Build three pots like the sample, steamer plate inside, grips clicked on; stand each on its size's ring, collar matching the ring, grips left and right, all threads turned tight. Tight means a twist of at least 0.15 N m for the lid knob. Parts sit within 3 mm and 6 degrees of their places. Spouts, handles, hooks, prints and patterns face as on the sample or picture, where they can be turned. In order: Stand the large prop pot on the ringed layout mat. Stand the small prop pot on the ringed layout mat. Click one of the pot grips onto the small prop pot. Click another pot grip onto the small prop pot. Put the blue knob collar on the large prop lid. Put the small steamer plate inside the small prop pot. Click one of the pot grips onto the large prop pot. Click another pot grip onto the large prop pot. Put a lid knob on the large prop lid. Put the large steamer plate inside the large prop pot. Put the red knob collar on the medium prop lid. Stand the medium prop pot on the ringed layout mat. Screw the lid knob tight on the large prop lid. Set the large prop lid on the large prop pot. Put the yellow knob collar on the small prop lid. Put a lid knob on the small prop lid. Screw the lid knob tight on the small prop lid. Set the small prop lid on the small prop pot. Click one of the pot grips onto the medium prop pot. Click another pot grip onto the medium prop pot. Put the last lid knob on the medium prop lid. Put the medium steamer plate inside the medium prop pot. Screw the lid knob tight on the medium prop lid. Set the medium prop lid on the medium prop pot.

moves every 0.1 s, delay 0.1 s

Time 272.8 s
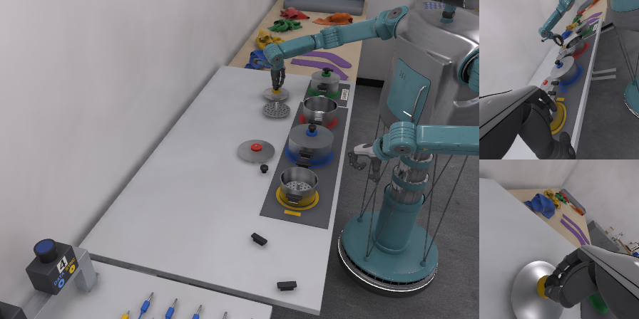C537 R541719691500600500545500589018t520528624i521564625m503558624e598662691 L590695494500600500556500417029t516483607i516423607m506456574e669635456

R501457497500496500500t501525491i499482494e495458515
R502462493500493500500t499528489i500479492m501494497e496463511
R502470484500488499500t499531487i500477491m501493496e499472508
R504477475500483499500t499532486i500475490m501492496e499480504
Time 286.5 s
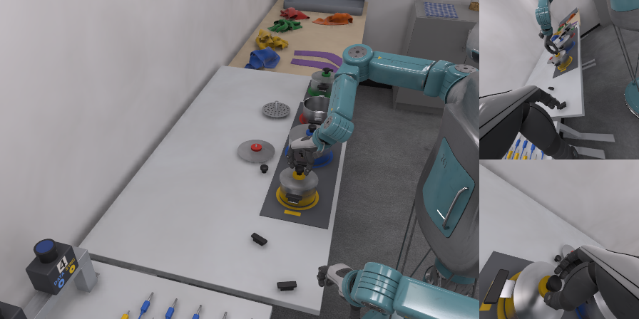C537 R545704513500600500431500572038t515520624i521573625m504573625e591636559 L551695383500600500532500405096t515512623i521398625m504394625e618635326

Re509533503
Re510533502
Re510532499
Re510532497
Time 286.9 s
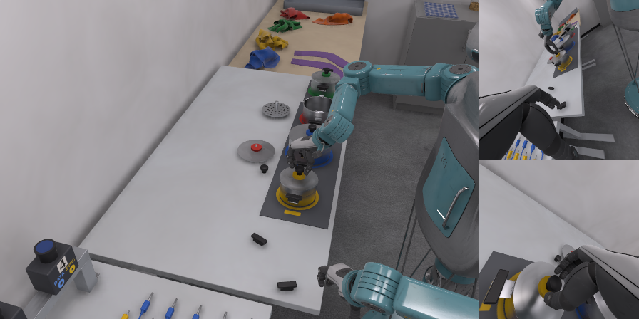C537 R545704513500600500431500572038t515520624i521573625m504573625e595650560 L551695383500600500532500405096t515512623i521398625m504394625e618635326

Re511532495
Re511532493
R500500500e509524494
R500501500500500500500e505512497
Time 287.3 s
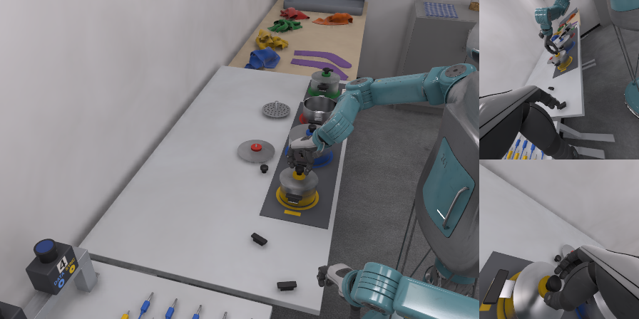C537 R545704513500600500431500572038t515520624i521573625m504573625e599663558 L551695383500600500532500405096t515512623i521398625m504394625e618635326

R500500500
hold
hold
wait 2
R500494500 L499501502t500491502i500501500m500503500
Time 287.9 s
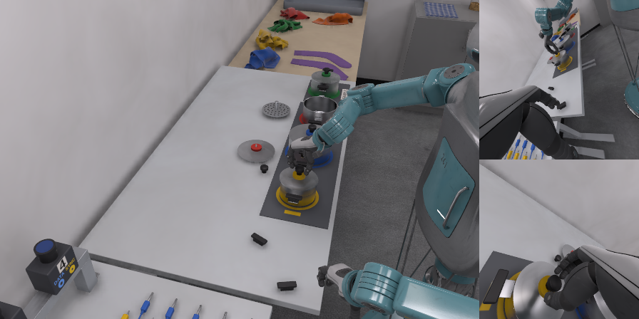C537 R546704513500600500431500572038t515520624i521573625m504573625e600666557 L551695383500600500532500405096t515512623i521398625m504394625e618635326

R499488499500499500500 L497503505501501500500t500486502i500506500m500508500
R495487493500493501500 L494506510501502500500t500483501i500509500m500512500
R490490486501486501500 L490509514502503501500t500488500i501508499m500512500
R483498476501478502500 L487513519502504501500t500489500i501508499m500512500
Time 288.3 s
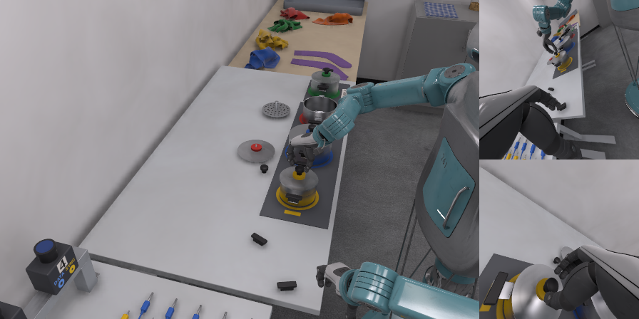C537 R545701512499600500428500570038t515520624i521573625m504573625e599665557 L550696385500600501531501405081t515499625i521405626m504402625e615636327

R478506467501471503500 L485515523503504501500t500488500i500510500m500512500
R475511463502466503500 L482517526503505501500t500485500i500512500m500512500
R473513461501464504500e493497493 L481518528504505501500i500512500m500512500
R472515461500463504500 L481518529504505501500t500491500i500512500m500512500
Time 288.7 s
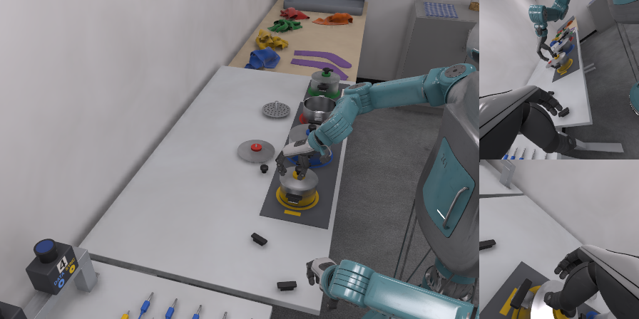C537 R536702500496600502407496537038t515520624i521573625m504573625e596664554 L544702394499600505525505403052t515484625i521418626m504417625e606640332

R473517461500463504500 L481518529504505501500t500498500i500507500m500511500
R473517461499463504500 L481518529504505501500t500498500i500506500m500505500
R473518461498463504500 L482519529504505501500i500502500m500500499
R473519462498463504500 L482517527503505501500t500495499i500504499m500500499e479513529
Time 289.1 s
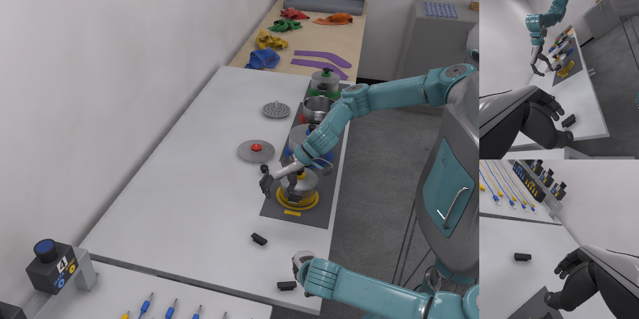C537 R524708483491600499402491485038t515520624i521573625m504573625e593663549 L536710407499599511517511402032t515477625i521429626m504430625e596647343

R474518463497464504500 L483516525503505501500t500500499i500501500m500501500e481512529
R477516467497468504500 L486513521503504501500t500497499i500503499m500502500
R479513473497473503500 L490511517502503501500t500497499
R484509480498481502500 L492507511501502501500t500497500i500502500
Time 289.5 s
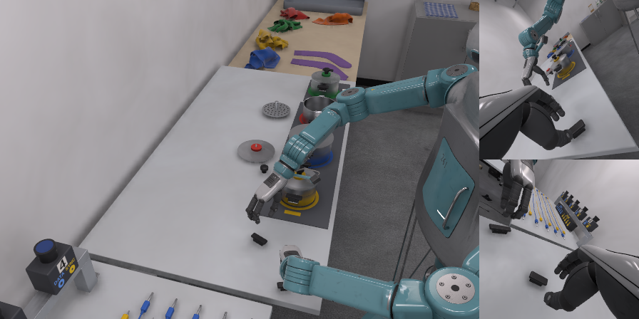C537 R514716468489599491422486439038t515520624i521573625m504573625e587661539 L529717418499599516510516402028t515474624i521432625m504431625e588653355

R489505487498488502500 L495504507i500501500
R496503494499494501500 L498502503t500502501i500498501m500500501
Re499498497 Lt500503501
L500500500
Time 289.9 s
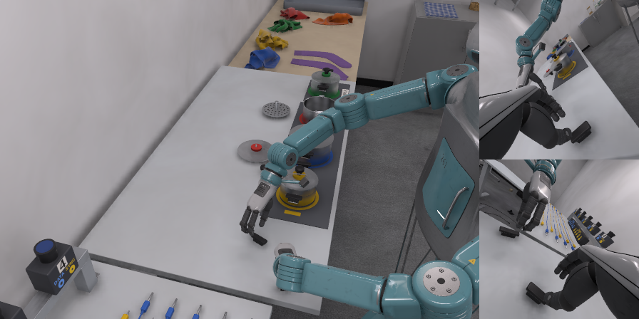C537 R509719461489598486436483425038t515520624i521573625m504573625e584661530 L526719421499599517508517402025t515472624i521434625m504431625e586655359

hold
hold
hold
R500500500t500504500i500496500m500496500
hold
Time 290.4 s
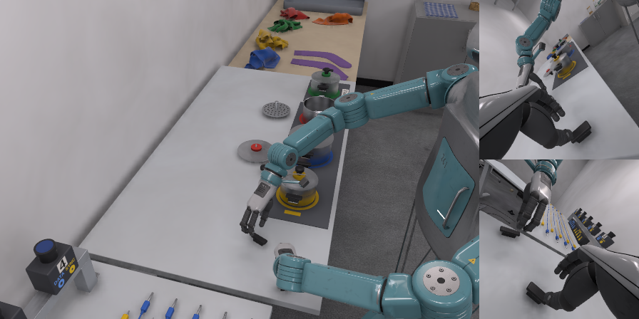C537 R509719462489598487436483425038t515520624i521573625m504573625e584661530 L526719421499599517508517402028t515474624i521432626m504431626e586655360

Rt500504500i500496500m500496500
Rt500506499i500497500
Rt500500501i501500500
Rt500506499i500496499m500498499
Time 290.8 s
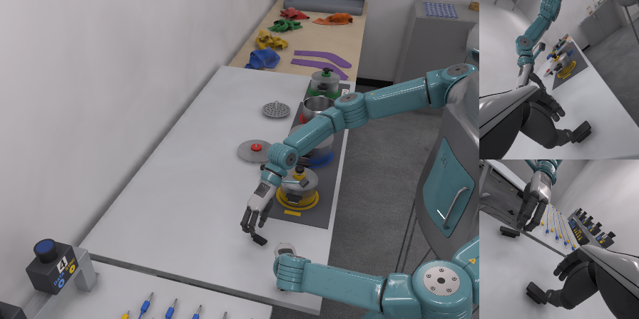C537 R509719462489598487436483425028t515525624i521569625m504569625e584661530 L526719421499599517508517402028t515474624i521432626m504431626e586655359

Rt501517495i500488497m500494498
Rt500499500i500500501m500500501
Rm500502501
hold
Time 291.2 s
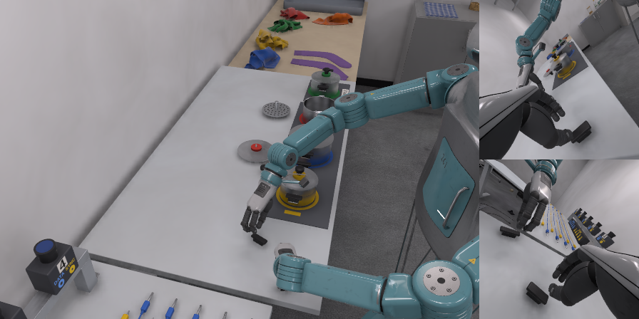C537 R509719462489598487436483425013t516535622i521562624m504565624e584661530 L526719421499599517508517402028t515474624i521432626m504431626e586655359

hold
R503505500500499501500 L503505499501501500500
R506510500 L506510498
R507517500 L506516497
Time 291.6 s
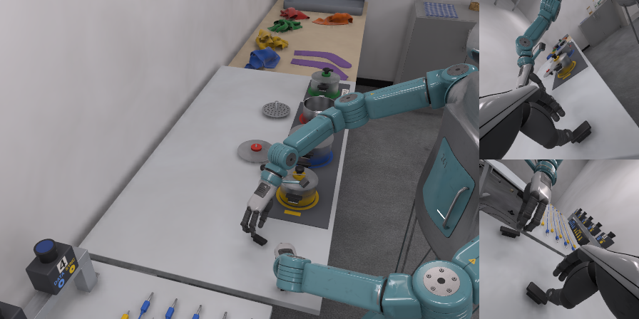C537 R509719461489598486437482425027t515526624i521568626m504568625e584661530 L527720421499598517508517402028t515474624i521432626m504431626e586655359

R505520500 L504520498
R503520500 L502519499
R501515500 L501515500
R500508500
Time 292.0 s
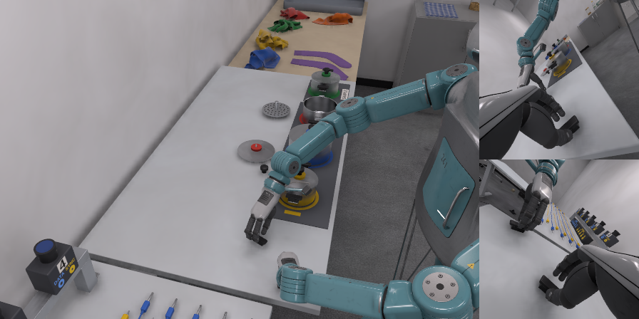C537 R512727461488598486437482424027t515526624i521568626m504568625e586665529 L528727420499598518507518402028t515474624i521432626m504431626e588660360

R500503500 L500503500
L500500500
hold
Rt500503500i500496499m500498500 Lt500497500i500504500m500503500
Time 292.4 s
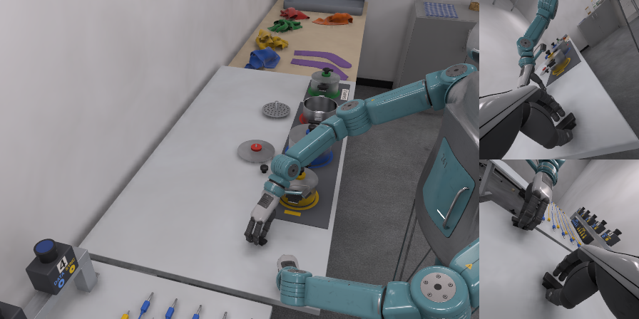C537 R512729462488598486437482424027t515526624i521568626m504568625e586666528 L529729420499598518507518402028t515474624i521432626m504431626e588661361

Rt500505500i500493499m500496500 Lt500495500i500506500m500506500
Rt500505500i500494500m500496500 Lt500495500i500506500
Rt500504500i500496500m500495500 Lt500495500i500506500m500506500
Rt500504500i500496500m500495500 Lt500496500i500506500m500506500
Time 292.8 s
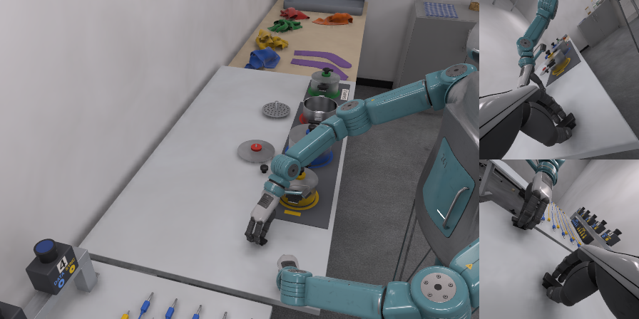C537 R512729462488598486437482424018t515530624i521562625m504564625e586666528 L529729420499598518507518402018t515470624i521438626m504437626e588661361

Rt500499500i500500499m500495500 Lt500501500i500501500m500506500
Rt500502500i500498500m500500499 Lt500496499i500504499m500501499
Rt501508498i500496499m500500499 Lt501490497i500506498m500501498
Rt501513496i499493498m500499499 Lt501484496i499509497m500502498
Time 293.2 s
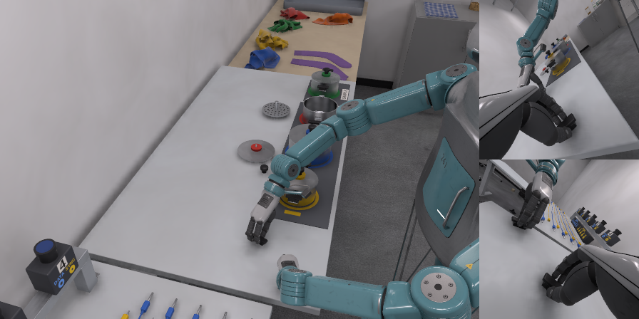C537 R512729462488598486437482424016t515530625i521561625m504561625e586666528 L529729420499598518507518402015t515470625i521440626m504440626e588661361

Rt501514496i499492497m500496499 Lt501485496m500504498
Ri499491497m500495499 Li499509497m500505498
hold
hold
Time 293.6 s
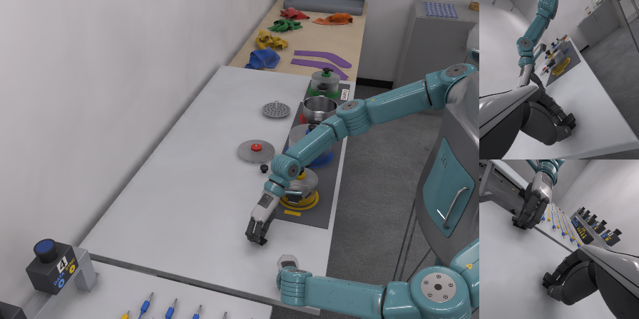C537 R512729462488598486437482424013t515532624i521560625m504561625e586666528 L529729420499598518507518402014t515468624i521440626m504439625e588661361

R500494500 L500498500
R501486501500498500500 L500495500
R505476507500493500500 L500490500
R510469515500487500500 L500486500
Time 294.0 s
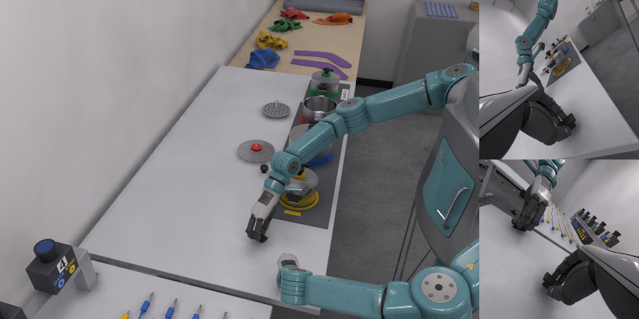C537 R512725462489598486439482423013t515532624i521560625m504561625e586665529 L529728420499598518507518402014t515468625i521440626m504440625e588660361

R516465522500483500500 L500480500e499487491
R519465526500481500500e504485531 L500475500e499484490
R521466528500480499500 L500470500e500483490
R522465529500480499500 L500468500e501482490
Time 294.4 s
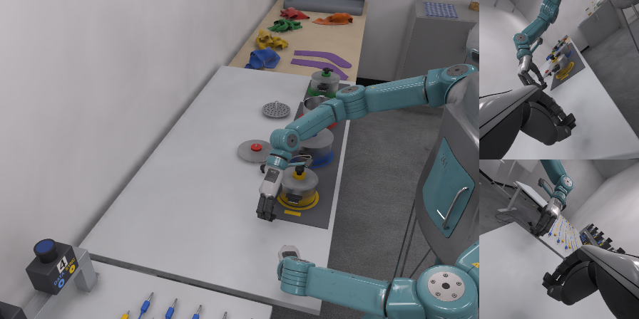C537 R519711471492598484459482410013t515532624i521560625m504561625e587660541 L529719420499598518507518402014t515468625i521440626m504440625e588655357

R523467530500480499500 L500470499
R523468531500480500500 L500473500
R522471529500481499500 L499478500
R520474526500483499500 L499482500
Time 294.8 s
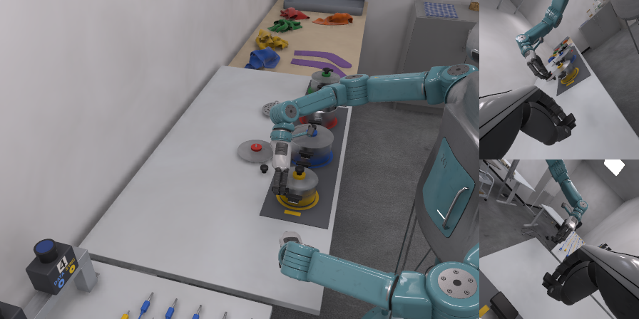C537 R529697484496598483486482403013t515532624i521560625m504561625e591654552 L529706420499598518507518402014t515468625i521440626m504440625e588649354

R514480519500487499500 L500488500
R509488512500492499500 L500493500
R504495505
R501499502500499500500
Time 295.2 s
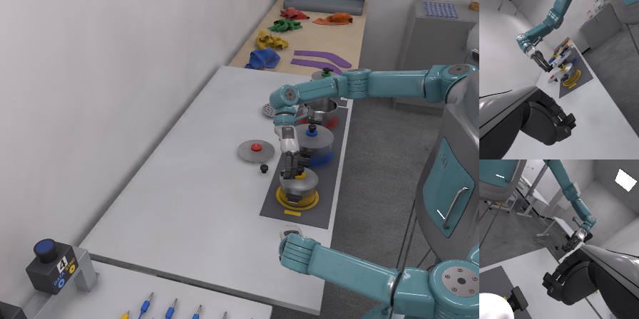C537 R534690491500598482502482402013t515532624i521560625m504561625e592651556 L529702420499598518507518402014t515468625i521440626m504440625e588646353

R500500500 L500500500
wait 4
R500501500
hold
hold
hold
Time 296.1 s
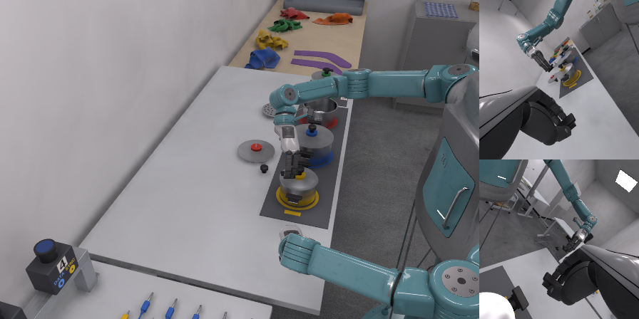C537 R534690491500598482502482402013t515532624i521560625m504561625e592651557 L528702420499598518507518402014t515468625i521440626m504440625e588646353

B500497499
B502491494
B504483487
B506473480
B507464475
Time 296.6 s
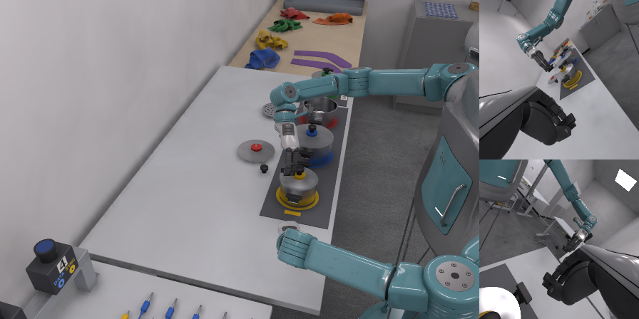C537 R534690496499598483500483402013t515532624i521560625m504561625e594651561 L527702426499598518506518402014t515468625i521440626m504440625e585646358

B509456469
B510450464
Rt500512496m500496498 B511444460
Li500510497m500504499 B512439457
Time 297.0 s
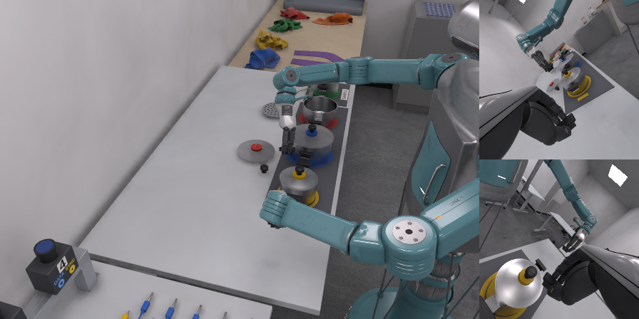C537 R536690527498598483491483402013t515532624i521560625m504561625e601651586 L522702457501598518497518402014t515468625i521440626m504440625e574646384

B512435454
B512433453
B512432452
B512433452
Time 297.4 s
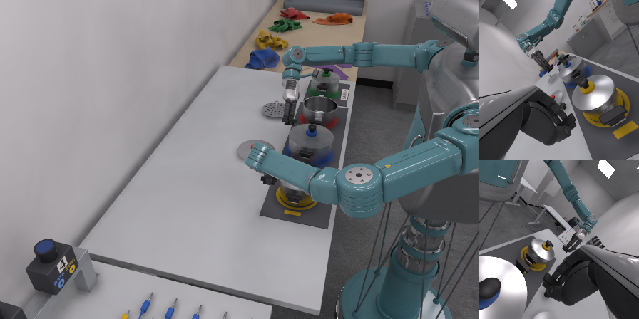C537 R543690572496598483478482404013t514532624i521560625m504561625e616651621 L520702505503598517483518403014t515468625i522441626m504439626e561646425

B512435453
B512438456
B511442459
B510448462
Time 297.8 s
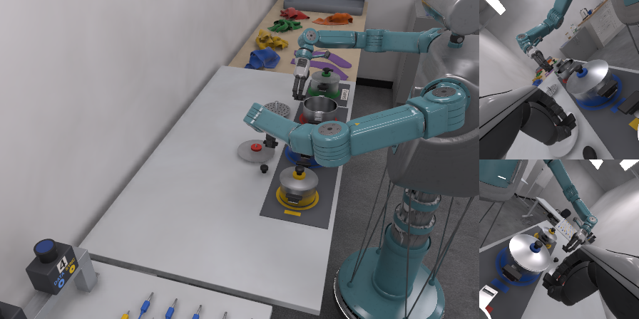C537 R557690617493598484464482408013t514532624i521560625m504561625e636651655 L525702554506598517470518406014t515468625i522441626m504439626e554646468

B509455467
B508462473
B506470479
B504478485
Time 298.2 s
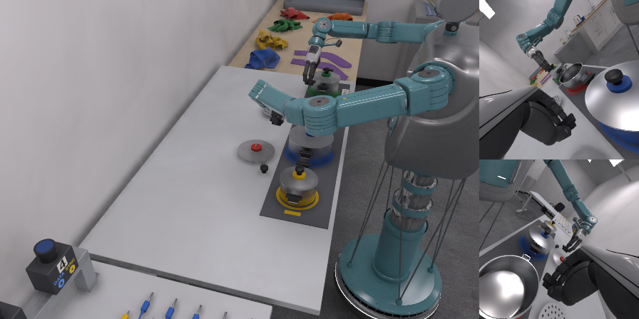C537 R571690647491598484455482412013t514532624i521560625m504561625e654651678 L533702588507598516460517410014t515468625i522441626m504439626e553646500

B503488491
hold
hold
hold
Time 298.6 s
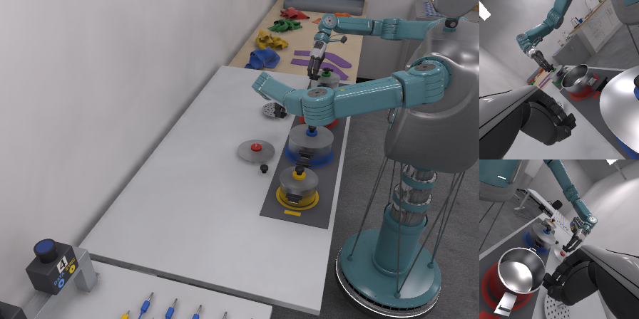C537 R576690657491598485453482414013t514532624i521560625m504561625e659651684 L536702598508598516457517411014t515468625i522441626m504439626e553646510

hold
hold
hold
hold
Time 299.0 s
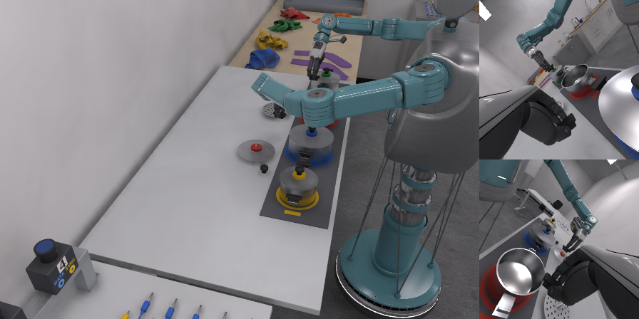C537 R576690656491598485453482414013t514532624i521560625m504561625e659651684 L536702598508598516457518411014t515468625i522441626m504439626e553646509

hold
hold
R501502501500499500500 L505499502500499500500
R503504501500498500500 L512499504
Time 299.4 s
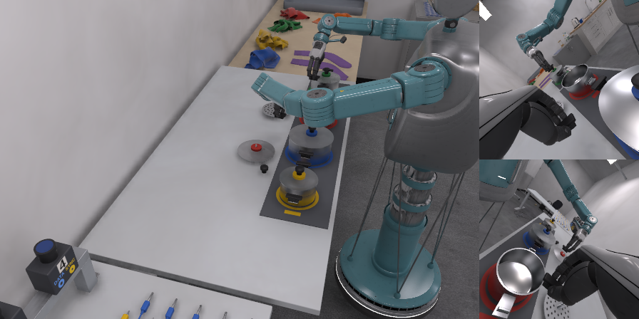C537 R576690656491598485453482414013t514532624i521560625m504561625e659651684 L536702598508598516457518411014t515468625i522441626m504439626e553646509

R506507501500497500500 L522498508500497500500
R509510503500496500500 L532497512500495500500
R512514504500494500500 L542497516500494500500
R514518505500492500500 L547498517500494500500e498487500
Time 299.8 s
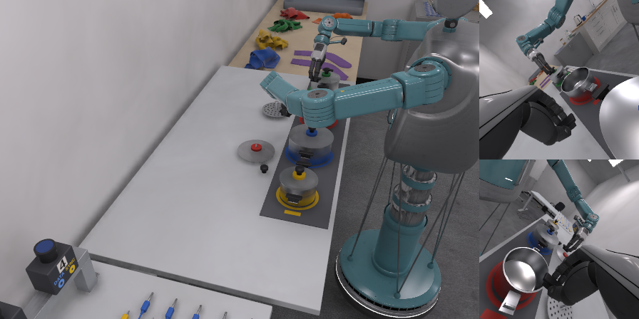C537 R578693657492598484456482412013t514532624i521560625m504561625e660652684 L544701601507598516461517409014t515468625i522441626m504439626e553645507

R515520505500491499500 L550499518500493500500
R515519505500491499500 L549501518500493500500
R513516504500493500500 L545505517500494499500
R510513503500494500500 L537508514500494499500
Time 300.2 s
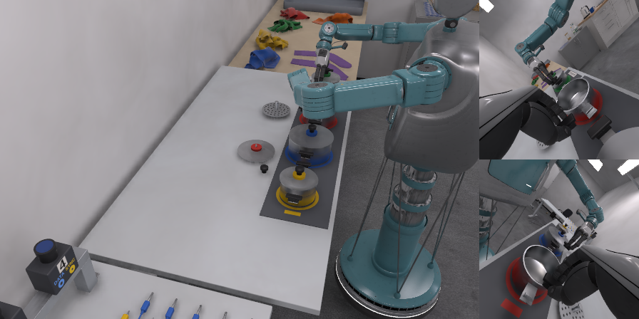C537 R585701659494598483467482407013t514532624i521560625m504561625e662656683 L565701608505599516470517406014t515468625i522441626m504439626e552639509

R507509502500496500500 L524509509
R504505501 L513509504500497500500
R501502500501499500500 L505506501
hold
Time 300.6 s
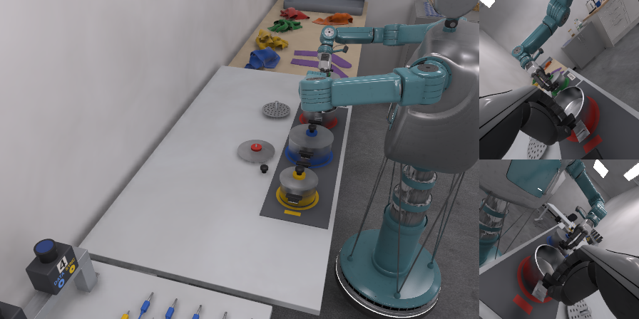C537 R588705660495598483473482405013t514532624i521560625m504561625e663657683 L576704612504599516476517404014t515468625i522441626m504439626e552639515

R500500500
hold
hold
hold
L499500500
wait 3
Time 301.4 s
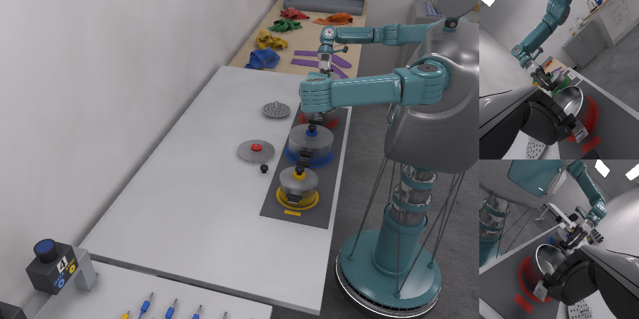C537 R588705660495599484474483405013t514532624i521560625m504561625e663657683 L576705612504599516477517404014t515468625i522441626m504439626e552639515

R500506500499499500500 L501505498500499500500
R500512500 L502511496500498500500
R500515500500499500500 L503515497500498500500
R500514500 L502515498
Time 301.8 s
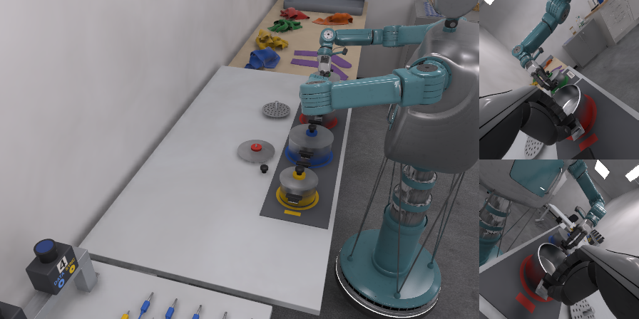C537 R588708660495598483474482405013t514532624i521560625m504561625e662658682 L577708611504599517478517404014t515468625i522441626m504439626e552641514

R500512500 L501513499500499500500
R500509500 L500510500
R500505500 L500506500
hold
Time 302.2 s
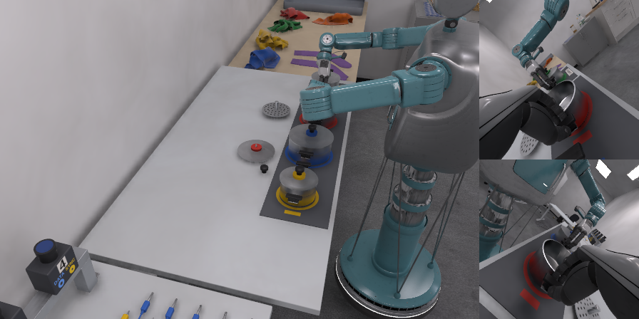C537 R588713660495598483475483405013t514532624i521560625m504561625e661660681 L577713611503599517479517404014t515468625i522441626m504439626e553645514

L500500500
hold
Rt502517495i500489497m501495498 Lt502481494i499513495m501505498
R500501500t504530488i499481492m501490496 L500502500t504468486i498522490m501510495
R500502500t506542478i499473486m501486493 L500504500t506457476i498530484m501515493
